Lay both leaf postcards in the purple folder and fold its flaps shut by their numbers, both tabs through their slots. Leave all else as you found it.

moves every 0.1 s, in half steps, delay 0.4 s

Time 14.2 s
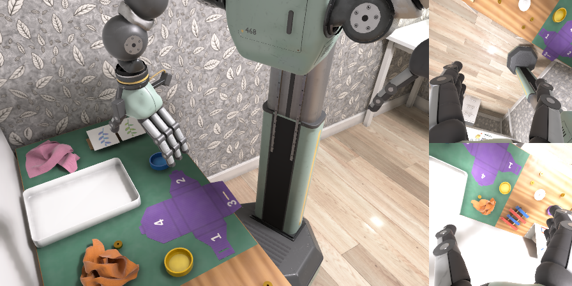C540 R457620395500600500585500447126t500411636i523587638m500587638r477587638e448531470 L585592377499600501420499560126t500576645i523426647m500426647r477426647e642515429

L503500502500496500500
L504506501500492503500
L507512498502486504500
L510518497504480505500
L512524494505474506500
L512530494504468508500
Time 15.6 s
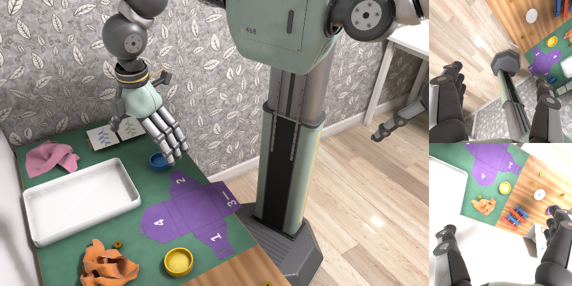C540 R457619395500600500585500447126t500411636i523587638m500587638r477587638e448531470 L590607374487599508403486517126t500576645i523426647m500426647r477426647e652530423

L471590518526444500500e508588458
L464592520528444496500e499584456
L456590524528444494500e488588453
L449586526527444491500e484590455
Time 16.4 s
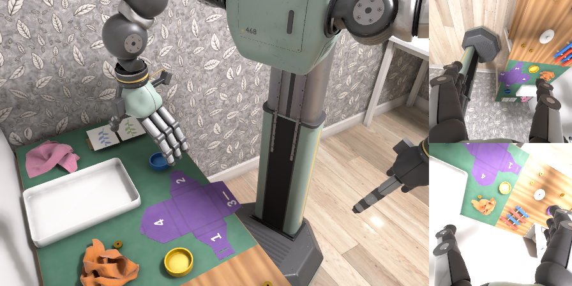C540 R457619395500600500585500447126t500411636i523587638m500587638r477587638e448531470 L582644378472593525423494436126t500576645i523426647m500426647r477426647e657562408

L431560530520450478500e449562458
L431556527517452478500e442548455
L431550527514454475500e439542458
L434546530512454474500e432544460
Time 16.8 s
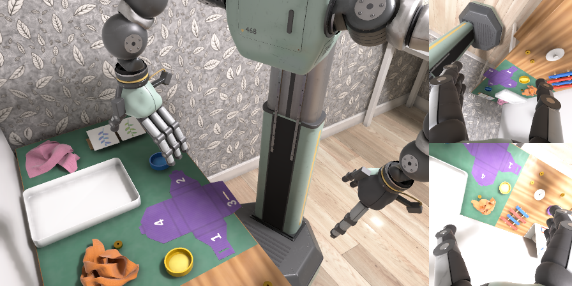C540 R457619395500600500585500447126t500411636i523587638m500587638r477587638e448531470 L569662383471590533455517412126t500576645i523426647m500426647r477426647e651579398

L434544530510456475500e428536462
L438540528505458474500e427528464
L442536526502458474500e425522467
L448532525498460476500e427516471
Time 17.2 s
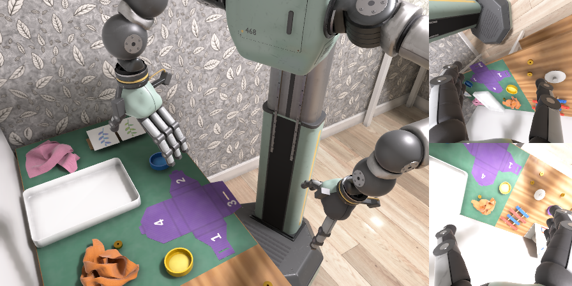C540 R457619395500600500585500447126t500411636i523587638m500587638r477587638e448531470 L553675389474590535493534406126t500576645i523426647m500426647r477426647e639591389

L453528522496462476500e427510474
L456526517494464478500e426504475
L460524512492466481500e428500479
L464522510489466481500e431496482
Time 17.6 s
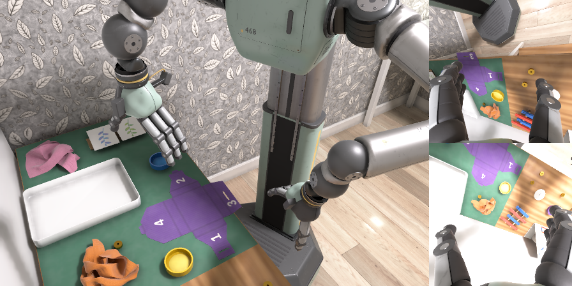C540 R457619395500600500585500447126t500411636i523587638m500587638r477587638e448531470 L540685395482593533530537412126t500576645i523426647m500426647r477426647e623598381

L469518507487468485500e433494486
L474514505487472487500e437492489
L476510502487474490500e443490491
L478508498486476492500e446490494
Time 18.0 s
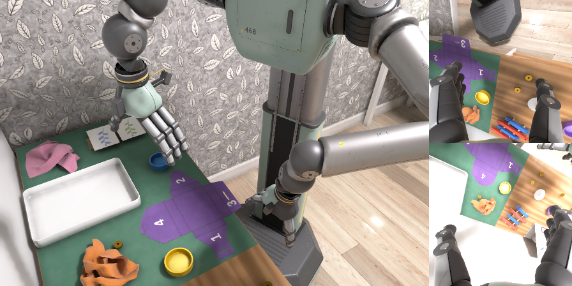C540 R457619395500600500585500447126t500411636i523587638m500587638r477587638e448531470 L530691398490596525558526423126t500576645i523426647m500426647r477426647e607599376

L482508496488480493500e452490496
L484506498488482496500e457488497
L487504497488484496500e464490497
L491502498490488497500e470494499
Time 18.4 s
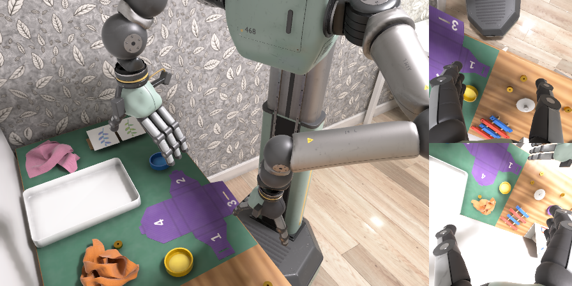C540 R457619395500600500585500447126t500411636i523587638m500587638r477587638e448531470 L524695398496599514576512436126t500576645i523426647m500426647r477426647e594597373

L494500498492490497500e476492499
L494500498496492499500
L497500500497496500500
L499498502
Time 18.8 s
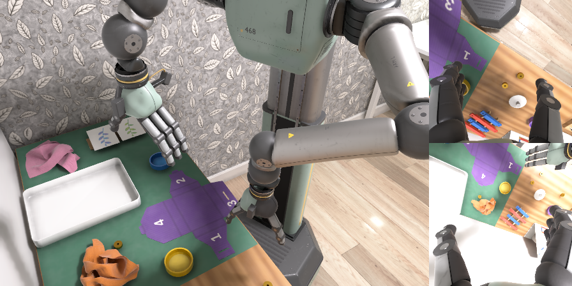C540 R457619395500600500585500447126t500411636i523587638m500587638r477587638e448531470 L521697397499600505584503446126t500576645i523426647m500426647r477426647e585595373

hold
hold
hold
hold
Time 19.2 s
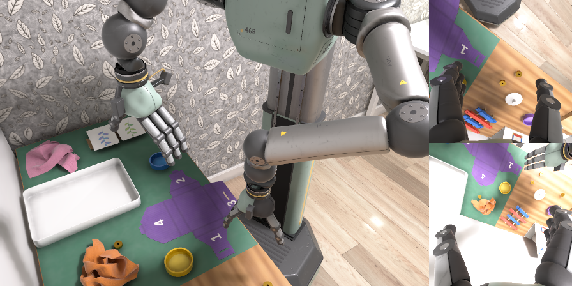C540 R457619395500600500585500447126t500411636i523587638m500587638r477587638e448531470 L519697396500600501587500451126t500576645i523426647m500426647r477426647e582594372

hold
L501498506
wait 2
R494508524500502500500
R486520545500504500500
R475534572500506500500
R467542588500506500500
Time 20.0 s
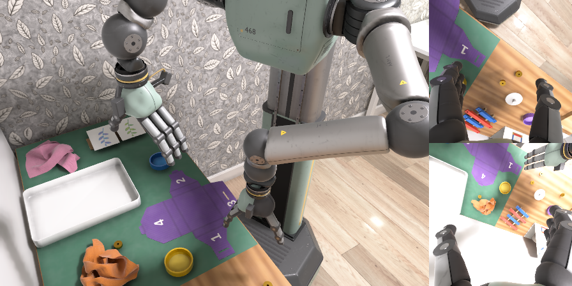C540 R457619395500600500585500447126t500411636i523587638m500587638r477587638e448531470 L519697396500600500587500451126t500576645i523426647m500426647r477426647e582594372

R466546595500508500500
R466546595500508500500e440518565
R468548594500508500500e446518567
R469546592500508500500e451522566
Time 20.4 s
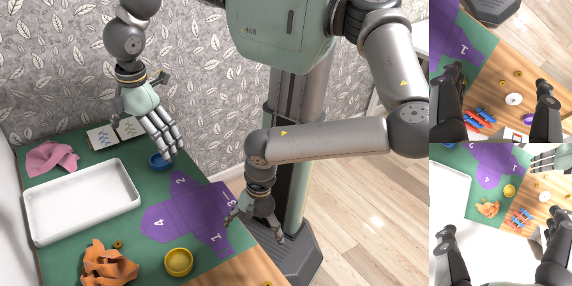C540 R453625406500600501583501445126t500411636i523587638m500587638r477587638e440532476 L520697396500600501587501451126t500576645i523426647m500426647r477426647e582594372

R468548594500508500500e452526569 L502498501
R469546592500508500500e457528568
R468548594500508500500e463528570
R469548592500508500500
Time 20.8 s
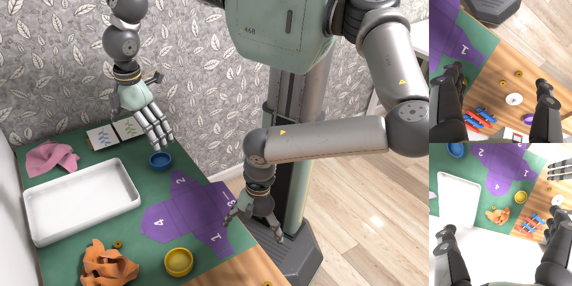C540 R446635426500600500580500440126t500411636i523587638m500587638r477587638e426535491 L519697396500600500587500451126t500576645i523426647m500426647r477426647e582594372

R469546592500508500500e464548579
R469546592502508501500e465558584
R468548594502508501500
R468548594502508501500
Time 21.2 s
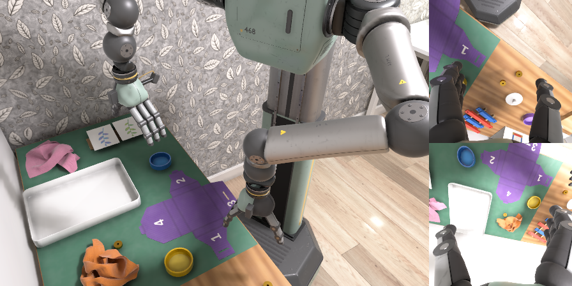C540 R438646446500600500576500435126t500411636i523587638m500587638r477587638e416541508 L519697396500600500587500451126t500576645i523426647m500426647r477426647e582594372

R468546594500508500500
R469546592500508500500e497564602
R470546593500508500500e508566597
R470548593502508501500e516566596
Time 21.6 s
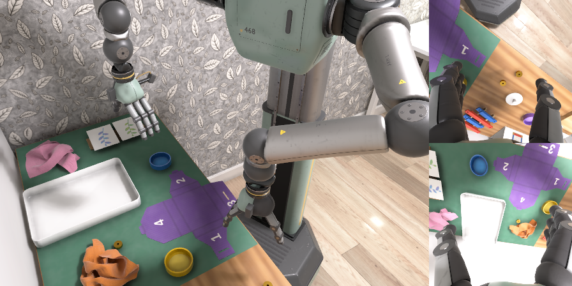C540 R431657466500600500572500430126t500411636i523587638m500587638r477587638e410552527 L519697396500600500587500451126t500576645i523426647m500426647r477426647e582594372

R469546592502508501500e525564601
R468546594502508501500e536556597
R469546592500508500500
R472546592500508500500
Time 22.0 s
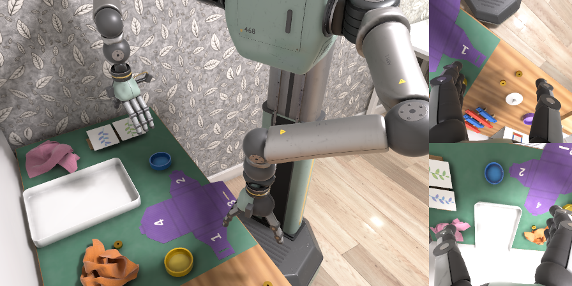C540 R424667486500600500567499426126t500411636i523587638m500587638r477587638e409565550 L519697396500600500587500451126t500576645i523426647m500426647r477426647e582594372

R470546593502508501500e548522572 Le497500500
R470546591502508501500e543508559
R470546593502508501500
R469546592499508502500
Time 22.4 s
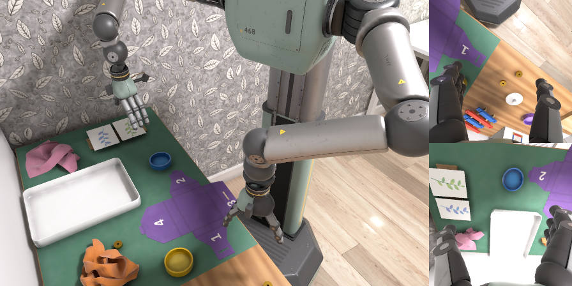C540 R417678506501600500563499422126t500411636i523587638m500587638r477587638e417578572 L519697396500600500587500451126t500576645i523426647m500426647r477426647e582594372

R470546591499508502500
R470546591500508500500
R471544589502508501500e527506524
R471544589502508501500
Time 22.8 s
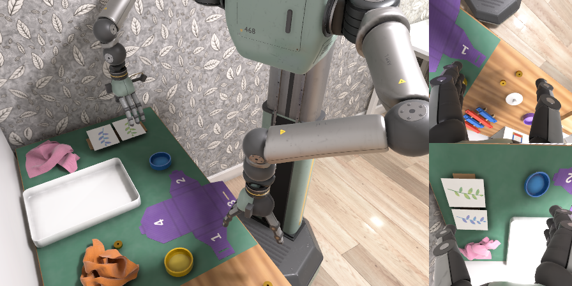C540 R410688526501600500558500419126t500411636i523587638m500587638r477587638e428582587 L519697396500600500587500451126t500576645i523426647m500426647r477426647e582594373

R476536573499506502500
R485526552499504502500e499486502
R494512528
hold
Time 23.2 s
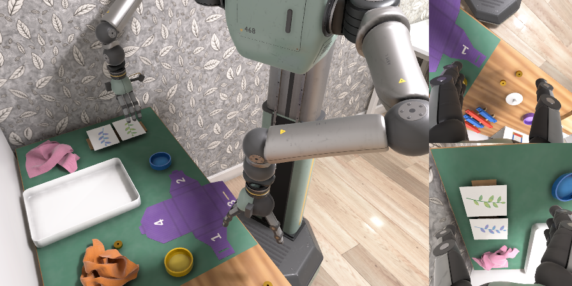C540 R403699546501600500553500415126t500411636i523587638m500587638r477587638e436583594 L519697396500600500587500451126t500576645i523426647m500426647r477426647e582594373

hold
hold
hold
hold
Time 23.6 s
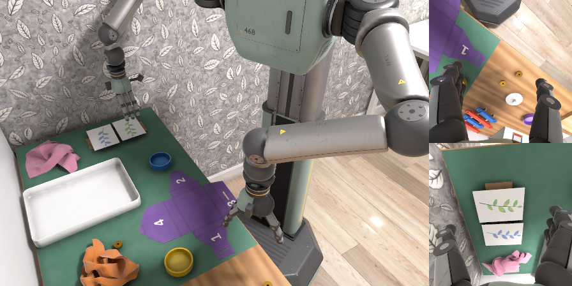C540 R399704556500600500551500414126t500411636i523587638m500587638r477587638e437581596 L519697396500600500587500451126t500576645i523426647m500426647r477426647e582595372

hold
R506496499
hold
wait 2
R502516501
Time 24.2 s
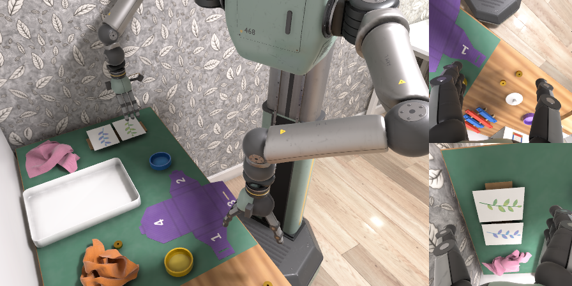C540 R399704555500600500551500414126t500411636i523587638m500587638r477587638e438581596 L519697396500600500587500451126t500576645i523426647m500426647r477426647e582594372

R499538502e465490470
R497560500e443492446
R499578502e433502433
R497580500e440518428
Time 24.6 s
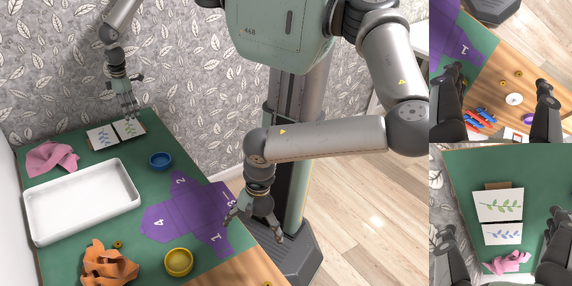C540 R400703555500600500551500414126t500411636i523587638m500587638r477587638e438581596 L519697396500600500587500451126t500576645i523426647m500426647r477426647e582594372

R500574503e454530436
R500560503e466532446
R503544502e481530462
R503526500e492522481
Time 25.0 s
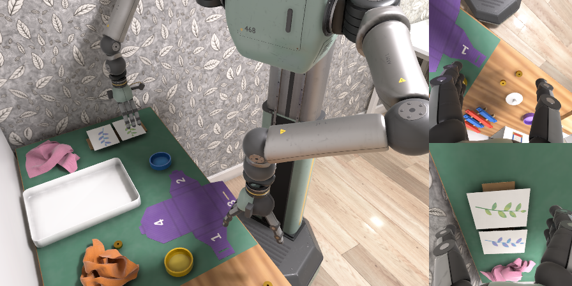C540 R399716556500600500551500414126t500411636i523587638m500587638r477587638e427580586 L519697396500600500587500451126t500576645i523426647m500426647r477426647e582594373

R504516501
R501508498
hold
hold
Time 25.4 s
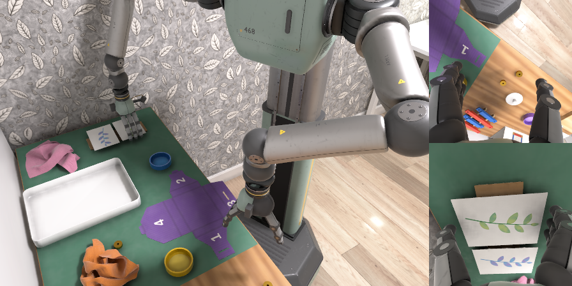C540 R398730556500600500551500414126t500411636i523587638m500587638r477587638e420587574 L519697396500600500587500451126t500576645i523426647m500426647r477426647e582594372

hold
Rt500505503i500497502m500497502r500497502
Rt500506504i500493505m500493505r500493505
Ri500490507m500490507r500490507
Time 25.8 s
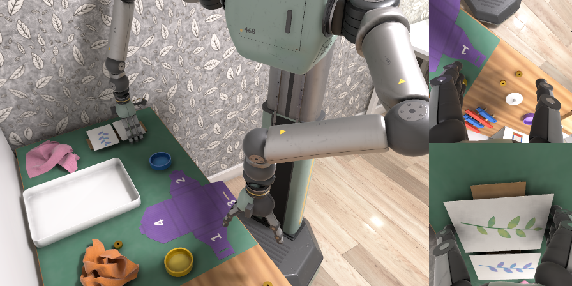C540 R399733556500600500551500414126t500411636i523587638m500587638r477587638e419589573 L519697396500600500587500451126t500576645i523426647m500426647r477426647e582594372

Rt500505503i500495503m500495503r500495503
Rt500502501i500499500m500499500r500499500
Rm500501499r500501499
hold
hold
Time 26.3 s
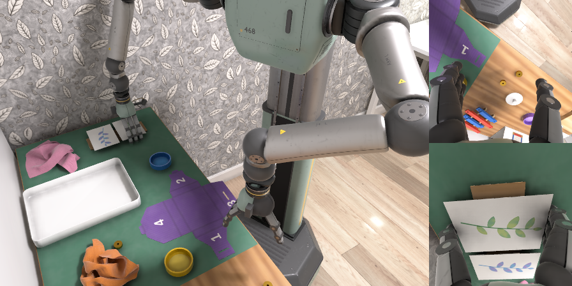C540 R399733556500600500551499414126t500414639i523582642m500582642r477582642e419589573 L519697396500600500587500451126t500576645i523426647m500426647r477426647e582594372

Rm500499500
hold
hold
hold
hold
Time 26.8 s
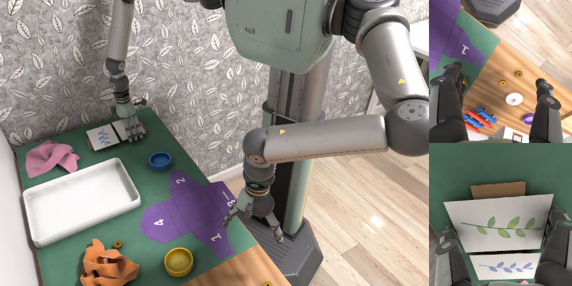C540 R399733556500600500551500414126t500414639i523583641m500583641r477583641e419589573 L519697396500600500587500451126t500576645i523426647m500426647r477426647e582594372

hold
R503496500
R502494501
R502490501
R502488501
R502482501
R503472500
R503462500
R502452501
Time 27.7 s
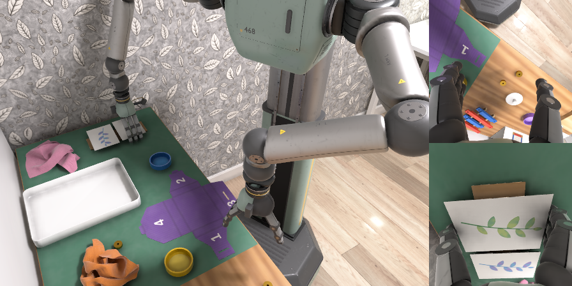C540 R399732556500600500551500414126t500414639i523583641m500583641r477583641e419588574 L519697396500600500587500451126t500576645i523426647m500426647r477426647e582594372

R503452502
R503456500
R503470500
hold
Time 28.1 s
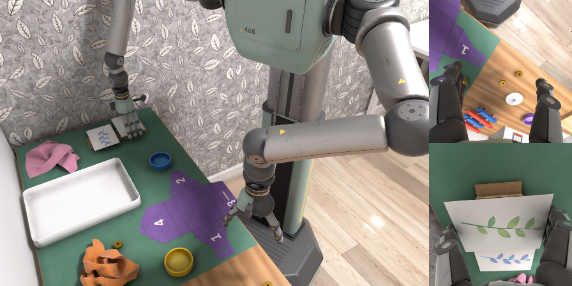C540 R399727556500600500551500414126t500414639i523583641m500583641r477583641e421584577 L519697396500600500587500451126t500576645i523426647m500426647r477426647e582594372

R503496500
hold
hold
R514486485
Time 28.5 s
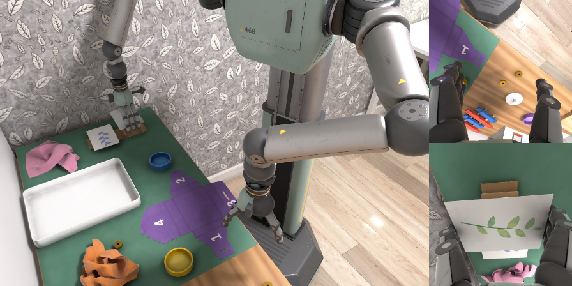C540 R399718556500600500551500414126t500414639i523583641m500583641r477583641e425580583 L519697396500600500587500451126t500576645i523426647m500426647r477426647e582594372

R526474467
R540466445500502500500
R553464432
R559474421
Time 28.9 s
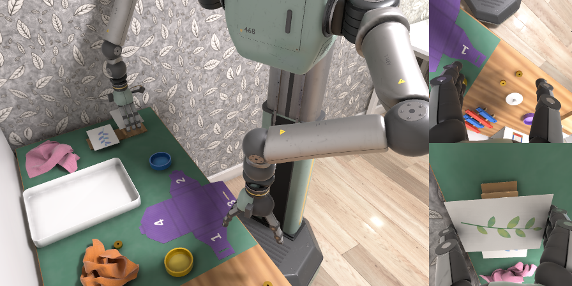C540 R399718556500600500551500414126t500414639i523583641m500583641r477583641e425579583 L519697396500600500587500451126t500576645i523426647m500426647r477426647e582594373

R561486415
R562496414500502500500
R565498414
R565498416
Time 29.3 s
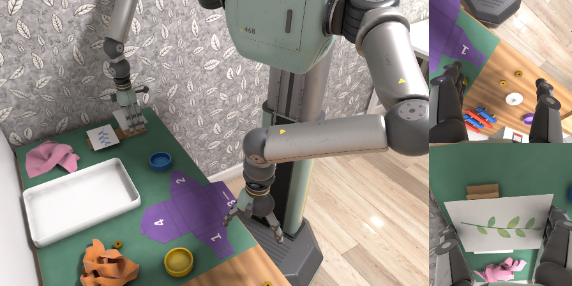C540 R407712545500600500550500413126t500414639i523583641m500583641r477583641e427578585 L519697396500600500587500451126t500576645i523426647m500426647r477426647e582594372

R565498414
R563500415e462532425
R565498414500502500500
R562498414
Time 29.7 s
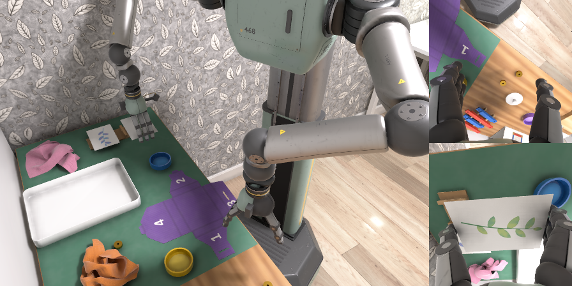C540 R420710527500600500549500413126t500414639i523583641m500583641r477583641e421582578 L519697396500600500587500451126t500576645i523426647m500426647r477426647e582594372

R562500417
R563498412
R565498414500502500500
R565498414e492534383
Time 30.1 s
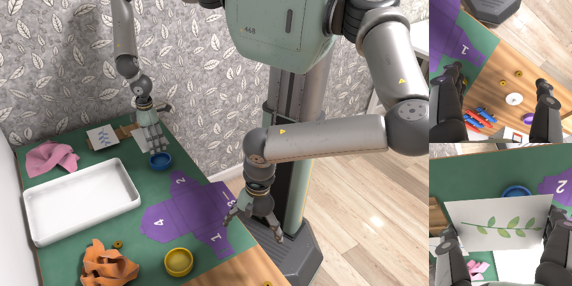C540 R433710508500600500549500413126t500414639i523583641m500583641r477583641e414589563 L519697396500600500587500451126t500576645i523426647m500426647r477426647e582594373

R563498415e500528383
R563498415e508528385
R566498415498502499500e519528388
R563498415
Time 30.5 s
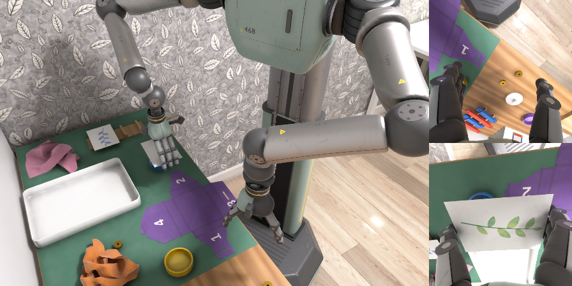C540 R446710489500600500548500412126t500414639i523583641m500583641r477583641e410598541 L519697396500600500587500451126t500576645i523426647m500426647r477426647e582594373

R562500417
R560514423
R556526425500502500500
R544530443
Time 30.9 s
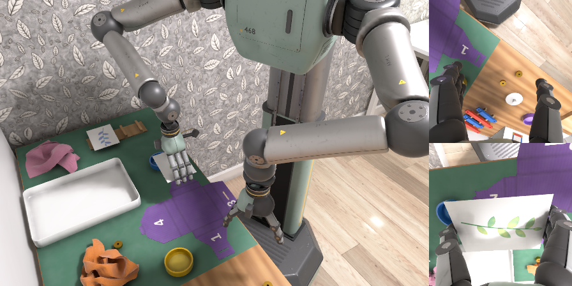C540 R460710471500600500547500412126t500414639i523583641m500583641r477583641e411604516 L519697396500600500587500451126t500576645i523426647m500426647r477426647e582594373

R531526461
R516516482
hold
R499498502
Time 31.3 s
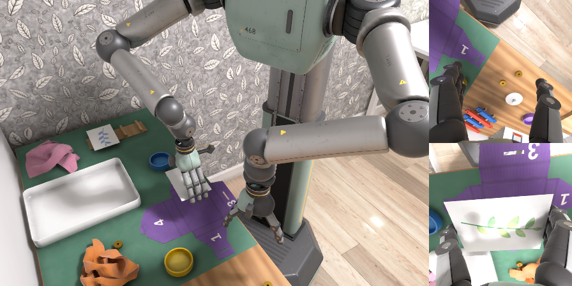C540 R473713453500600500546500411126t500414639i523583641m500583641r477583641e420611496 L519697396500600500587500451126t500576645i523426647m500426647r477426647e582594373

hold
hold
hold
hold
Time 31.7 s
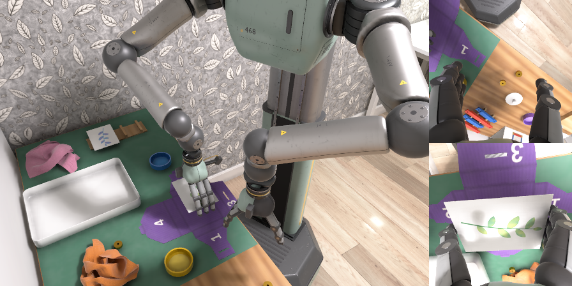C540 R477717448500600500546500411126t500414639i523583641m500583641r477583641e425614490 L519697396500600500587500451126t500576645i523426647m500426647r477426647e582594372

R498498503
hold
hold
hold
R503512502t500502501i500501500m500499501e505502494
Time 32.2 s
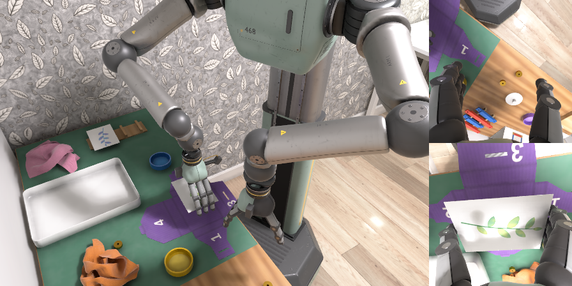C540 R477717448501600500546500411126t500414639i523583641m500583641r477583641e424614490 L519697396500600500587500451126t500576645i523426647m500426647r477426647e582594373

R506526502
R508538503
R508546503500498500500i500498501m500498501
R506544502
